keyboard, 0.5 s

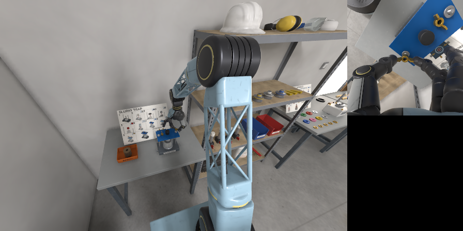R 19 641 680, -1 100 0, -83 -1 55, 34, tips 0 -30 175, 30 95 176, 0 28 178, -30 104 173. Camera 1657, 0 61 79, 100 0 0

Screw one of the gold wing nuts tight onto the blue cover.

> a1 f11 w1 x15
